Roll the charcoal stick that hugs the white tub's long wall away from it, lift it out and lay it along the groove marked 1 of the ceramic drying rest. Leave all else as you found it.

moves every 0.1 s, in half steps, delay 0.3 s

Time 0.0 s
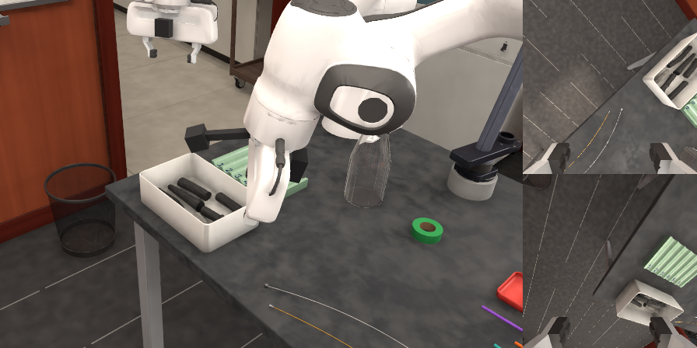C533 R457620541499599483596496472080e563516549 L503615407477597510499490599080e627529391

hold
R503502497500492500500
R508504488501478502500
R512508479502460504500
R518512472502446505500
R520516467502438505500
R521516464502436505500e495496513
R520514467502436505500
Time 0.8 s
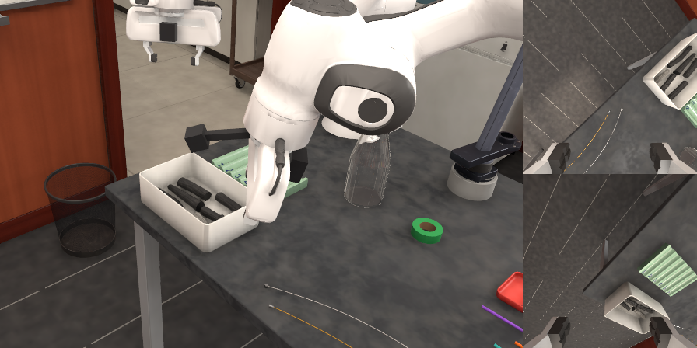C533 R459622537501599484600498494080e563515551 L503615407477597510499490599080e627529391

R520512467501436506500
R520514467498438505500
R521514464498438505500
R522514466498438505500
R520514467498438505500e487498515
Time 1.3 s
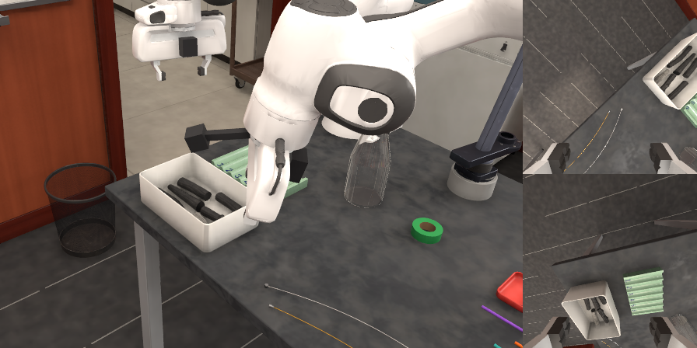C533 R464626528505599487584503554080e561514555 L503615407477597510499490599080e627529391

R520514467496438506500
R519514465495436504500
R520514467495436504500
R520514467495438504500
R521514464495438502500
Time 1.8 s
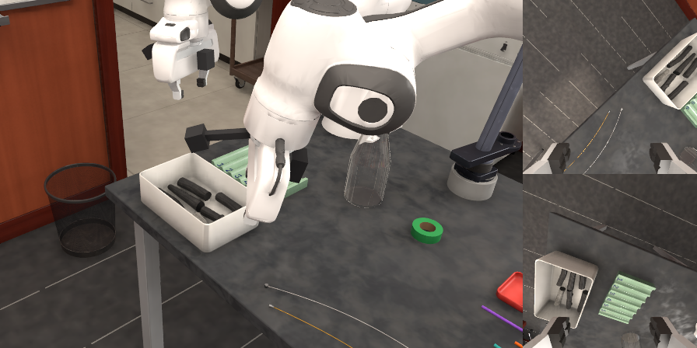C533 R470630518507599488536508593080e558513561 L503615407477597510499490599080e627529391

R519514465494438501500e441508558
R519514465494438501500
R520516467494438501500
R522516466493436499500
R520514467493436499500
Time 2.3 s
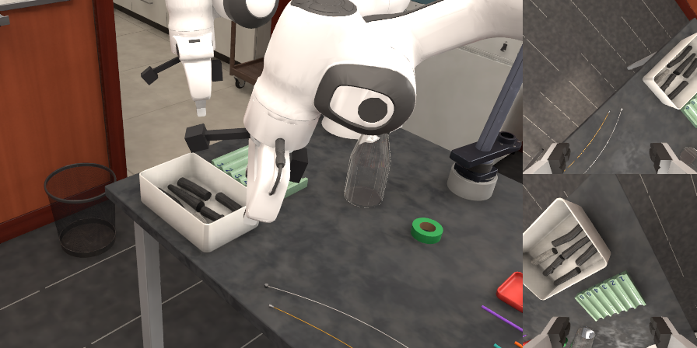C533 R476633509512599489475513596080e546513573 L503615407477597510499490599080e627529391

R520514467493438499500
R522514466494438496500
R522514466494438496500
R520514467494438496500e449532508
R520514467496438495500e449534504
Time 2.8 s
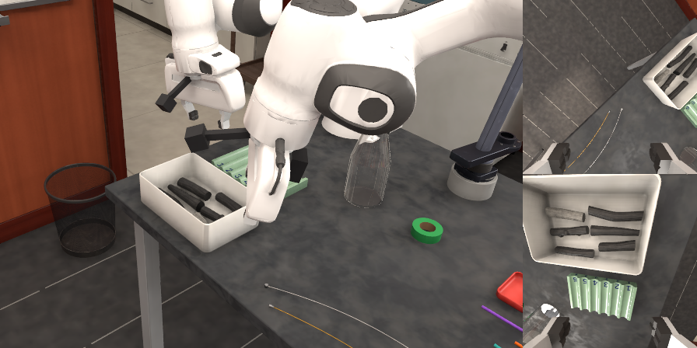C533 R481637500517598492428518567080e532518580 L503615407477597510499490599080e627529391

R520514467498438495500e454534495
R522512466498436495500
R520514467498436495500
R520514467498438495500
R520514467499438494500
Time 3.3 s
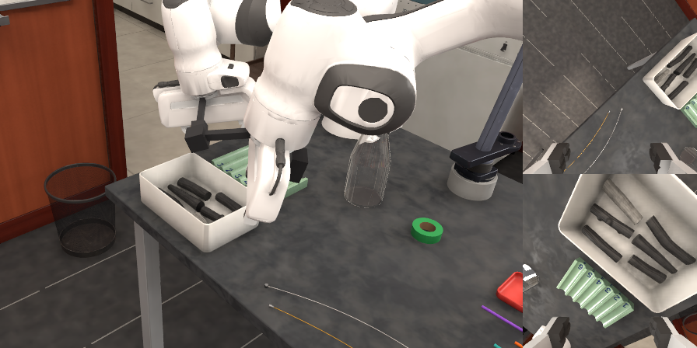C533 R487641490525597502403525505080e518527581 L503615407477597510499490599080e627529391

R519512469500442496500
R517512475501450497500
R512508479501458497500e481524478
R510506482501466497500
R506504489501480497500
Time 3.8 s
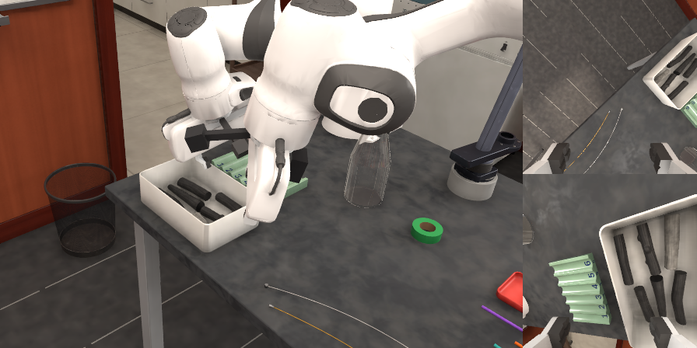C533 R492645482525596516419529450080e508536574 L503615407477597510499490599080e627529391

R504502494
hold
hold
R504502500
R526522504
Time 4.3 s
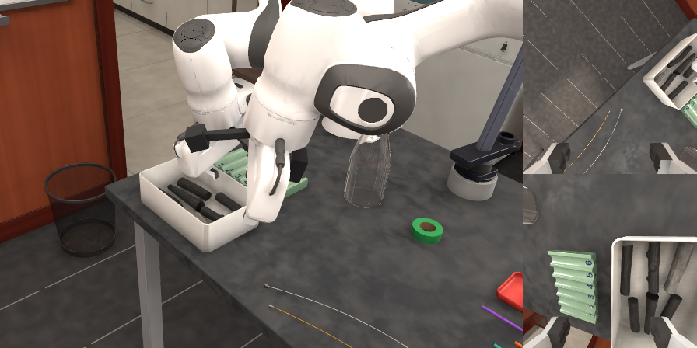C533 R494647478523595522432531434080e505540570 L503615407477597510499490599080e627529391

R547544507
R556558507
R552558507
R539552504
R521540502
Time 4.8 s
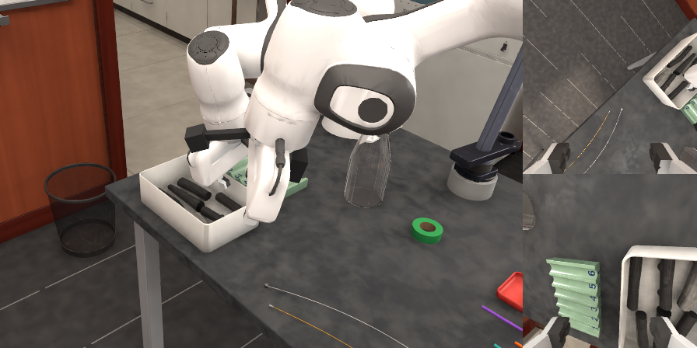C533 R501653479523595522431531434080e505541569 L503615407477597510499490599080e627529391

R509526500
R504514500
R500508500
R497506499
R492506493
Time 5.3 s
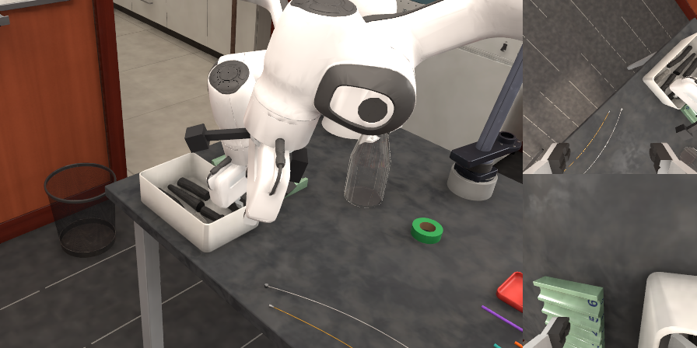C533 R509664480523595522431531434080e502545565 L503615407477597510499490599080e627529391

R485506487500500500500
R484508483e490520492
R484508483
R484508485
R485508487
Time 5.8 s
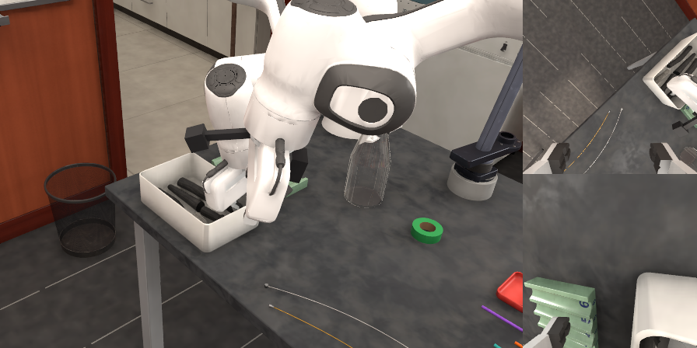C533 R506665478522595521431530434080e502546564 L503615407477597510499490599080e627529391

R484510485495500504500
R483508481490500511500
R482506484487500515500
R483506486488500512500
R488506488489500509500
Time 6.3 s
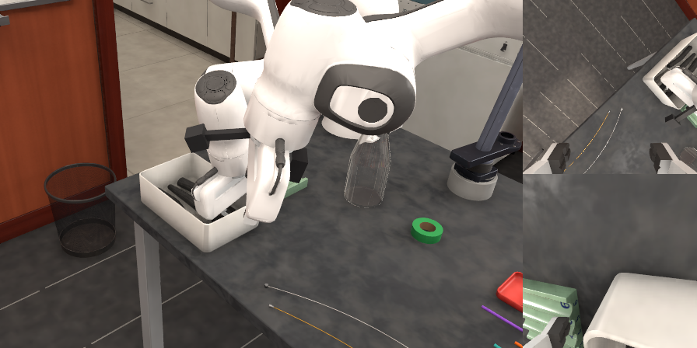C533 R502667474521596520431529434080e500550561 L503615407477597510499490599080e627529391

R490504487491500509500
R492504493494500507500
R493502494495500504500
hold
hold
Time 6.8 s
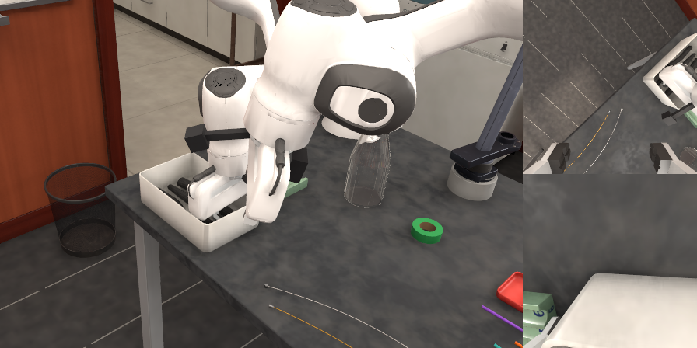C533 R498669469510599509428513431080e501549561 L503615407477597510499490599080e627529391

R503498503502500499500
R508492507505500496500
R514478511510500489500
R523468516517500484500
R539470522519500480500
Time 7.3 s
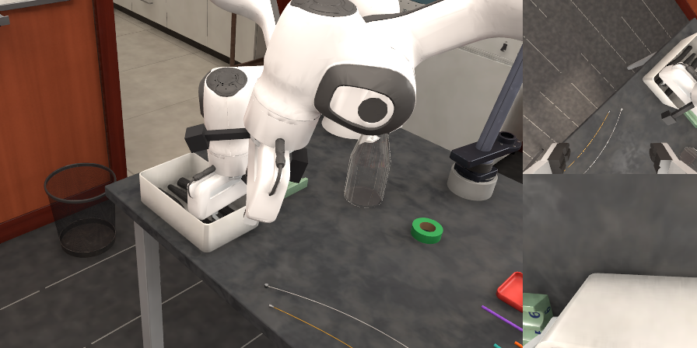C533 R498669469509599509428513431080e501549560 L503615407477597510499490599080e627529391

R551480530519500480500e499498507
R546490528515498484500e497502508
R534500517509498491500
R518508510505500496500
R509514505
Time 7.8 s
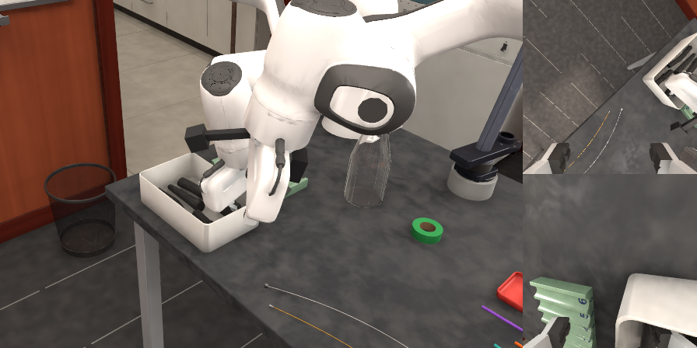C533 R507662475524594523432533435080e502547562 L503615407477597510499490599080e627529391

R501516502
R499516498
R493510494
R489504490498500501500
R485502487
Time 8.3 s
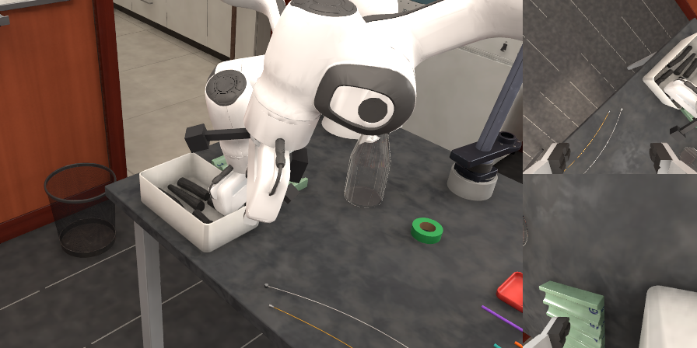C533 R510665477527593526433537436080e501548562 L503615407477597510499490599080e627529391

R487502486499500503500
R491500491
hold
hold
L500500500
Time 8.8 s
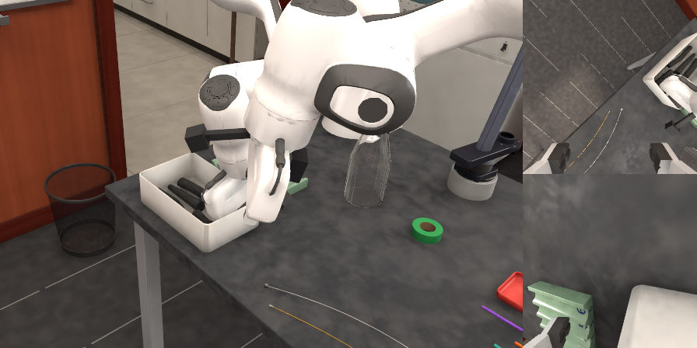C533 R507666474526593525433536435080e500550560 L503615407477597510499490599080e627529391

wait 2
R503484501500504500468
R503468501501508502500
R493458499501518506500
R484456499502528508500
R467462495502534508500e511478515
R458474495503536507500e507490510
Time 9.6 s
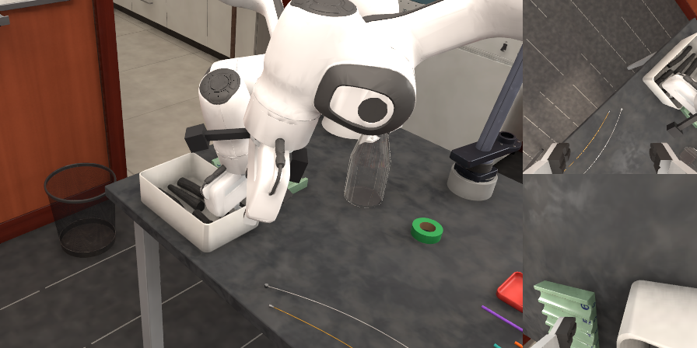C533 R507663474526594524431535437060e502548561 L503615407477597510499490599080e627529391

R450488496504536509500e503494503
R453496493502536510500
R458508495502536510500
R467516495502536510500
R477526497502536510500
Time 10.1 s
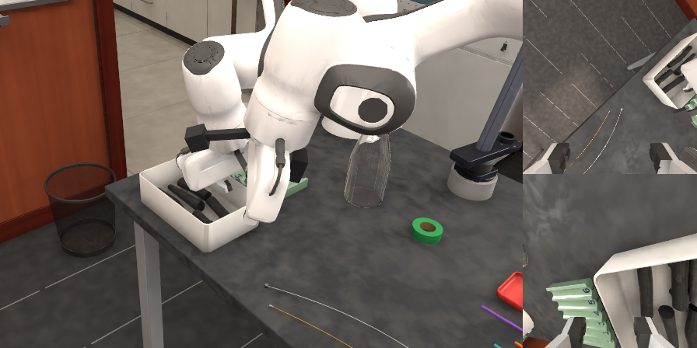C533 R498654473524595519412530463048e505542564 L503615407477597510499490599080e627529391

R487530500502534510500
R496534500502530510500
R497536499502526508500
R500530500502516504500
R500522500501504502500
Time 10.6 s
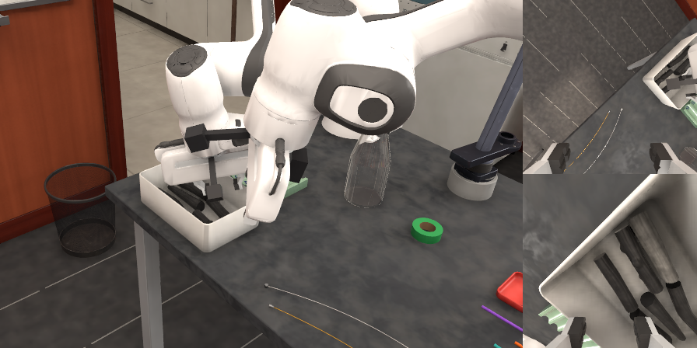C533 R490658472522597514403523494048e505543561 L503615407477597510499490599080e627529391

R500512500
hold
hold
hold
hold
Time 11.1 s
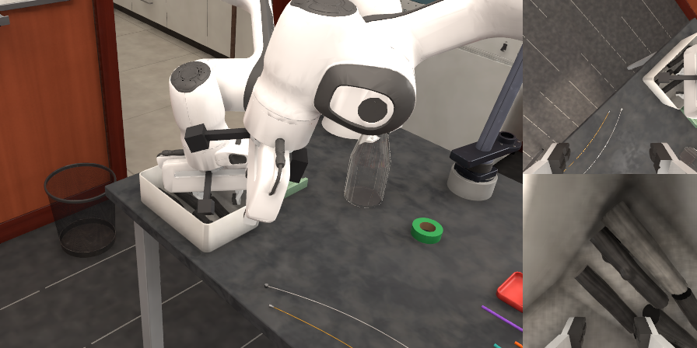C533 R490666472519597512402518510048e504545558 L503615407477597510499490599080e627529391

R498504496498502501503
R498508496496504500500
R499514498496502500500
R500520500
R502520499e490516498
R500514500
hold
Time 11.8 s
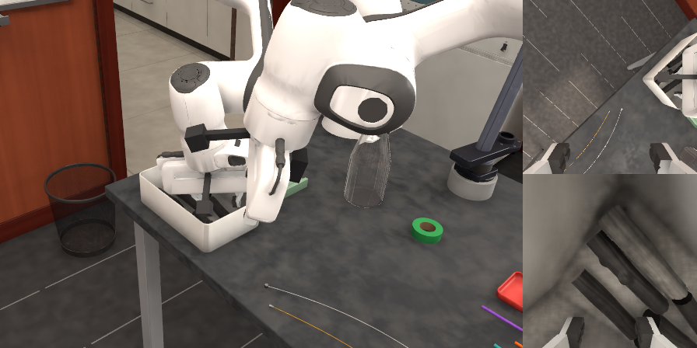C533 R490668472519598510402518511051e503546558 L503615407477597510499490599080e627529391

hold
hold
R500500504497494497477
R501500511491490491500
R500502515487484486500
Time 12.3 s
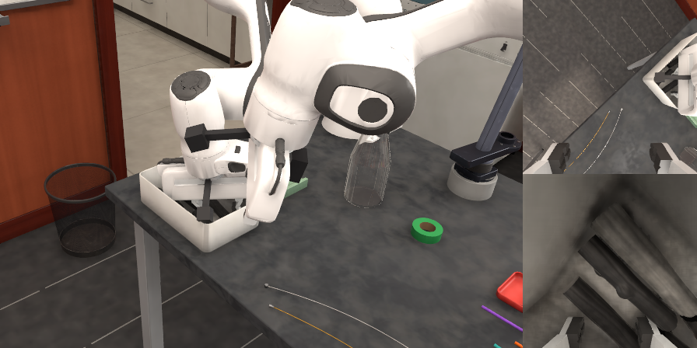C533 R490671471519598509402518511051e502548558 L503615407477597510499490599080e627529391

R501502517486482484500
R501502511491488489500
hold
hold
L500500500
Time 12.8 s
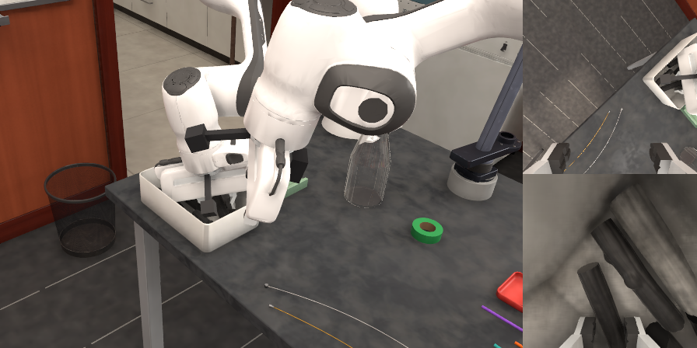C533 R490671474527596504404527498028e499550564 L503615407477597510499490599080e627529391

hold
hold
R500500500500500500484 L500500500
hold
hold
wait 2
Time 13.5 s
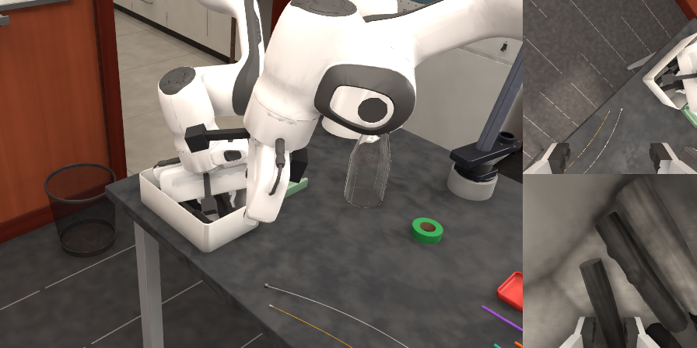C533 R490671475529596503404529496026e498551565 L503615407477597510499490599080e627529391

hold
R500500500500500500490
hold
hold
R500498500
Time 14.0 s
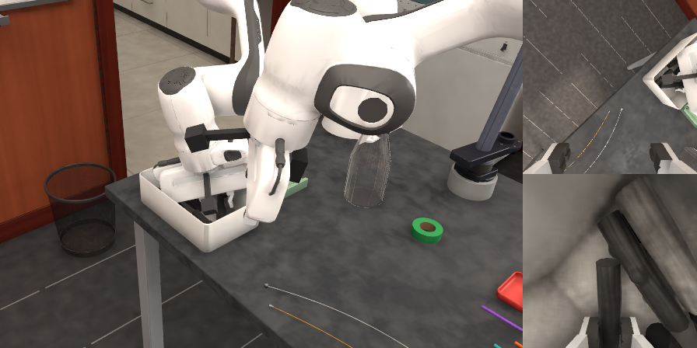C533 R490671475529596503404529496019e498551565 L503615407477597510499490599080e627529391

R500492500
R500482500
R498468501
R497454499
R496440495
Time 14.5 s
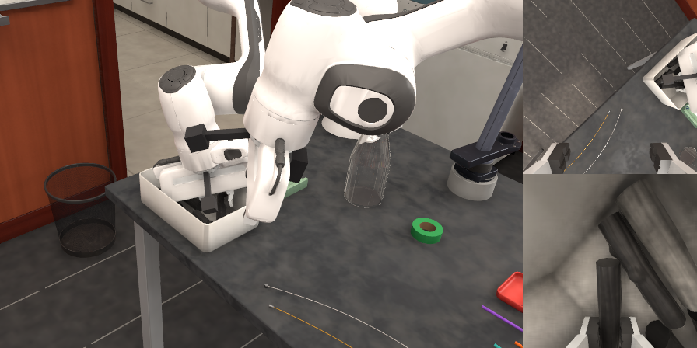C533 R490671475529596503404529496019e498551566 L503615407477597510499490599080e627529391

R494434492
R493434494e516474515
R496442500500502500500
R503466525501510502500
R510488550501520506500
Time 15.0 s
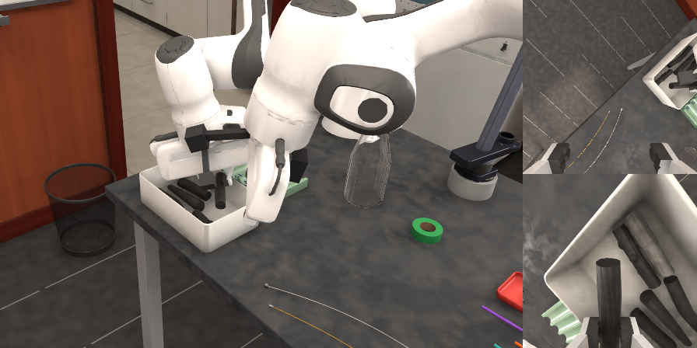C533 R489657474528596503404528496019e503543569 L503615407477597510499490599080e627529391

R514498573500530509500
R516500583501534511500
R518506588503536512500
R518510588505536511500
R518516587505536511500e560460512
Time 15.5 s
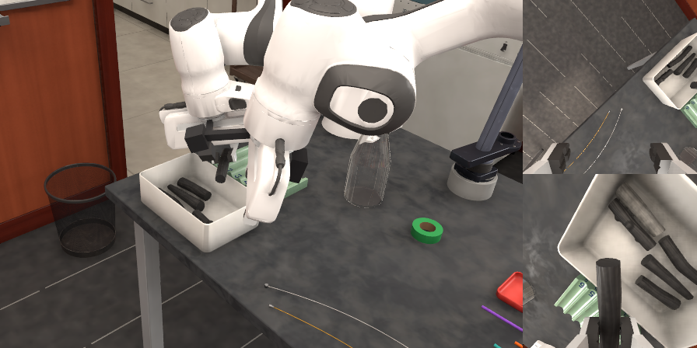C533 R491649486523597498403523513019e512532576 L503615407477597510499490599080e627529391

R517524585505538511500
R516532583505538511500
R514538579507536510500
R514540569509532509500
R512538556508528507500
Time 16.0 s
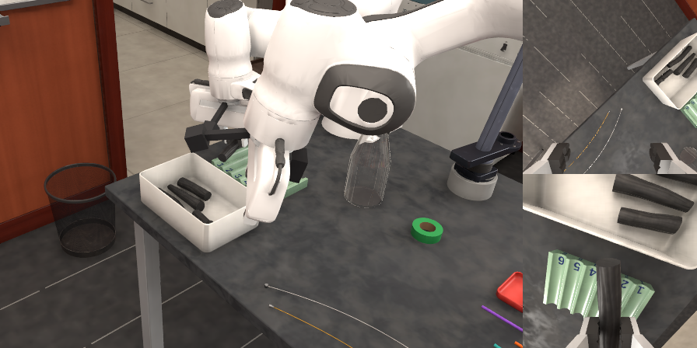C533 R496653510510599496413511548019e529520581 L503615407477597510499489599080e627529391

R508534542505522506500
R507528530504516505500
R505516515503508503500
hold
hold
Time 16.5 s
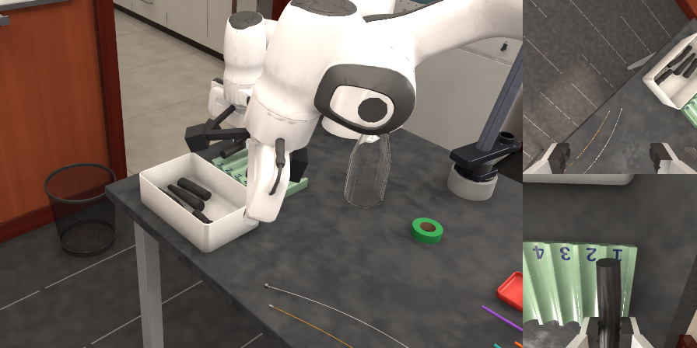C533 R499664526502600500429502570019e532518576 L503615407477597510499490599080e627529391

R500500500
hold
R498502501500502500500
R498506501
R496510500500504500500
R495510498
R497510499500502500500
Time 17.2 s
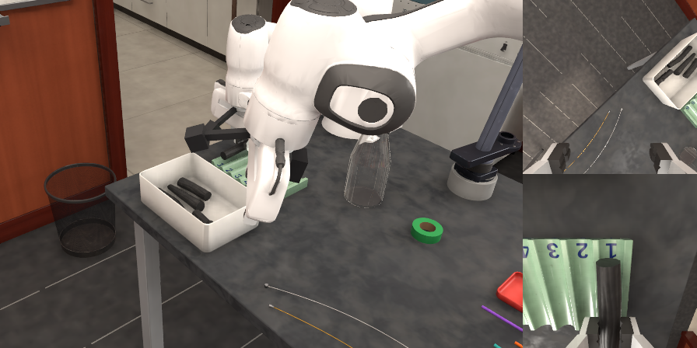C533 R499665527501600501431500572019e531519575 L503615407477597510499490599080e627529391

R500510500
R500510500
R500508500
R500504500
hold
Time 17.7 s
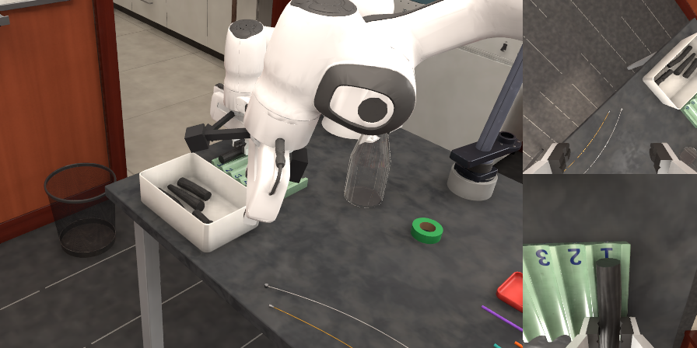C533 R498668527501600501433500574019e527521574 L503615407477597510499490599080e627529391

R500502500
hold
hold
R500502500500500500513
hold
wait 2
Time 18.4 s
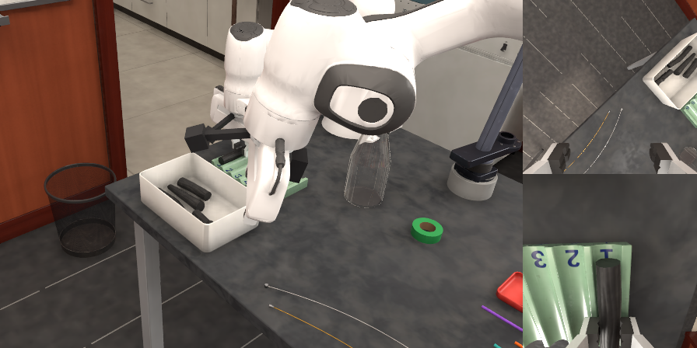C533 R498669527501600501433500574019e526522574 L503615407477597510499490599080e627529391

hold
hold
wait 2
R499484498500500500540
R498468495500502500540
R489468476499514498540
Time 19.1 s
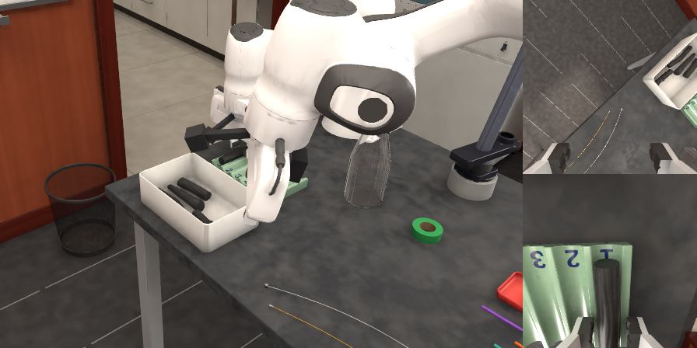C533 R498669527501600501433500574032e525522574 L503615407477597510499490599080e627529391

R482474456496530495540
R473472435493540494532
R468470425491546495500 L500500500
R466472421490548498500e484510494
R465474419490546498500e480512489
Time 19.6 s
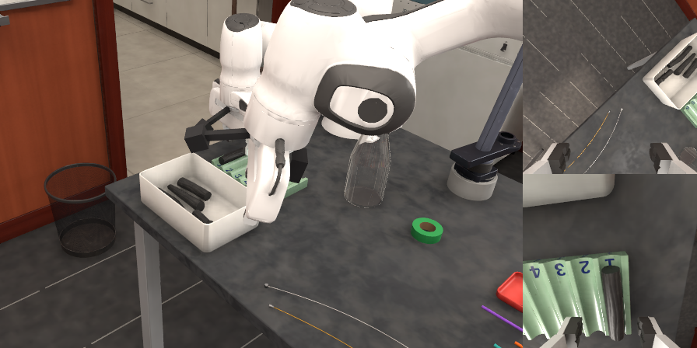C533 R496663522503600499442502581062e531519574 L503615407477597510499490599080e627529391

R465476419490546498500
R464478417489546501500
R463480418489548501500
R463482418489548501500
R463486418490548502500
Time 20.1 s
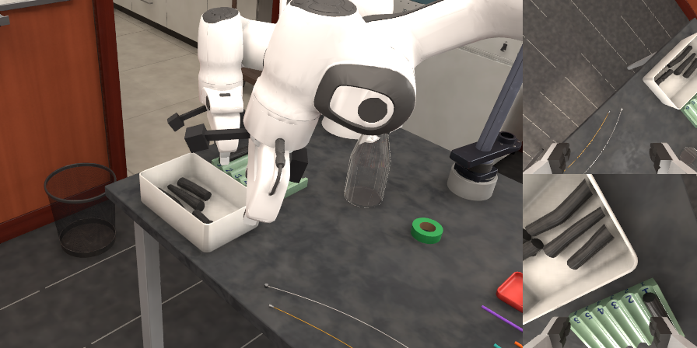C533 R486655500503599489484511598079e527521571 L503615407477597510499490599080e627529391

R464488415489548505500
R462490416490548507500
R463494418490548507500
R466498425490546507500
R471500436493542508500
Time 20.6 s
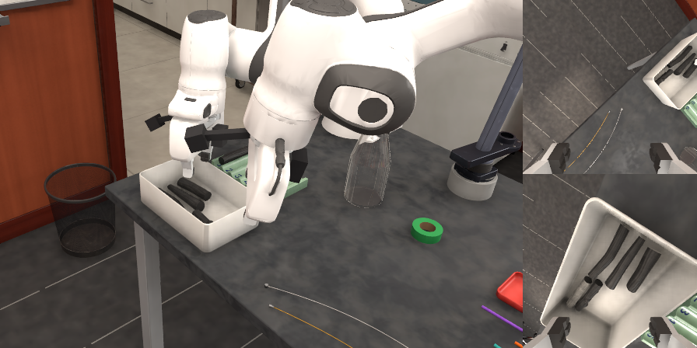C533 R477651479496598481526519595079e523526559 L503615407477597510499490599080e627529391

R476500447495534509500e522516442
R481502458497526508500e526514446
R489500476498514505500e518508468
R495500494
R498500501499500503500
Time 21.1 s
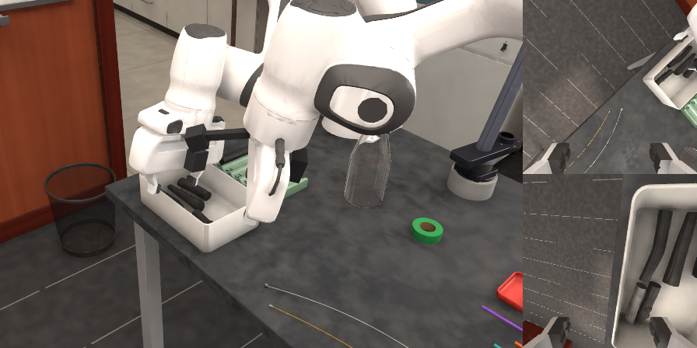C533 R467650458482596478565529571079e525532543 L503615407477597510499490599080e627529391

hold
hold
hold
hold
R499500503
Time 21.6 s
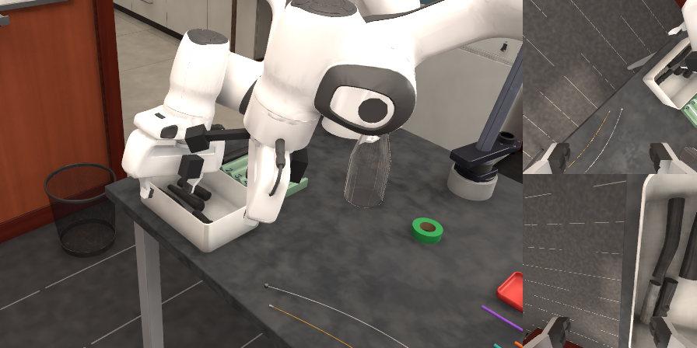C533 R466650454478595478569531566079e527533539 L503615407477597510499490599080e627529391

hold
R499500503
hold
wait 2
R507514486495500504500
R515526471493500508500e517518459
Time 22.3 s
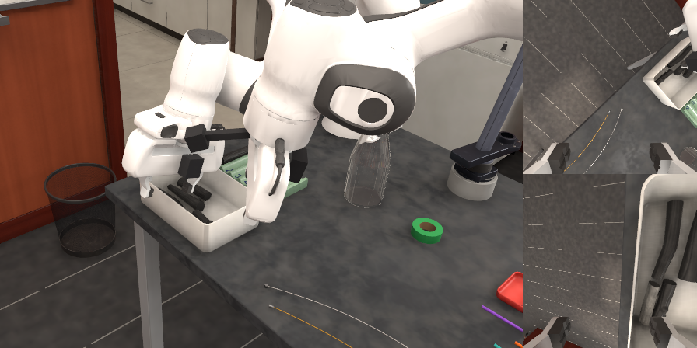C533 R466650455478595478568531566079e527533539 L503615407477597510499490599080e627529391

R520534467491500509500e526524446
R516528467490500511500e527526448
R508538479493500510500e520530453
R501542488494500507500e513534457
R497538499496500506500
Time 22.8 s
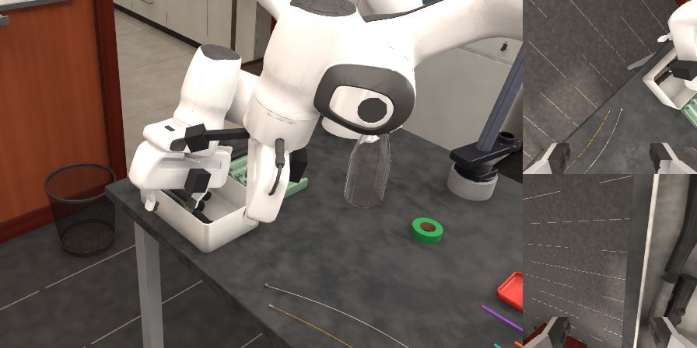C533 R469656449473592473567538564079e530536533 L503615407477597510499490599080e627529391

R497526499
R500518500
R503514503
R507504506
R509498511
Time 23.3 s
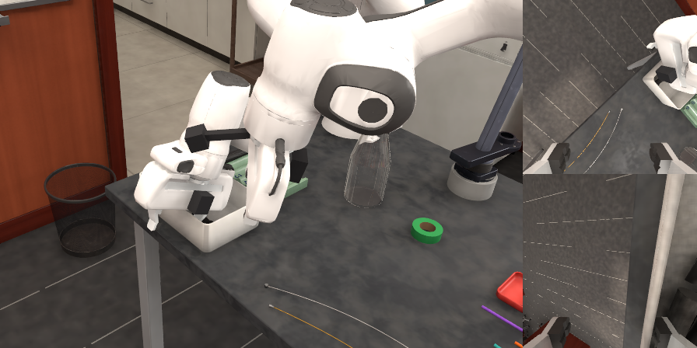C533 R469664447468590469564544563079e533543523 L503615407477597510499490599080e627529391

R512496512
R512496512e513490500
Re511494499
R503500501
hold
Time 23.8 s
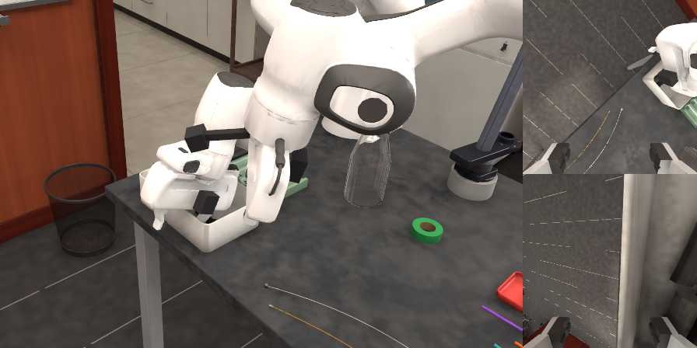C533 R471665449468590469564544563079e534543523 L503615407477597510499490599080e627529391

hold
hold
hold
R502500499
R501500497
hold
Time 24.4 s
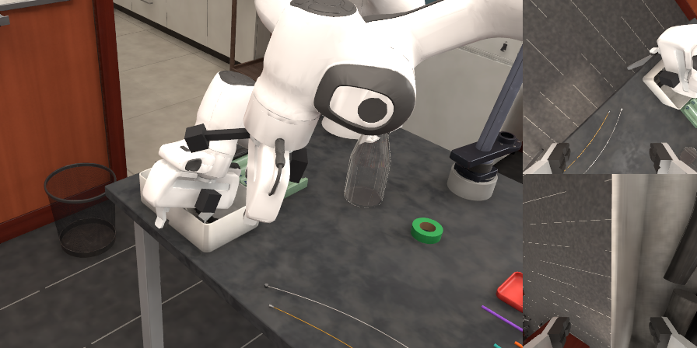C533 R472665450468590469564544563079e535542523 L503615407477597510499490599080e627529391

hold
hold
R497498497
R493492494
R496476495
R499456498e519474513
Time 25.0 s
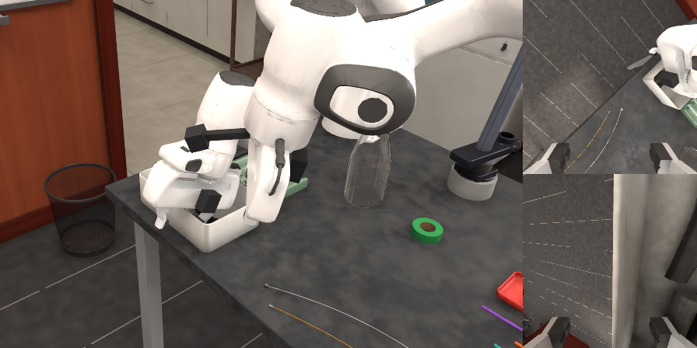C533 R472665450468590469564544563079e535542523 L503615407477597510499490599080e627529391

R501436502e533460520
R506422504e539452528
R507420506500500496500e531450539
R509426509501498493500e523454545
R511430519503498492500e519454551
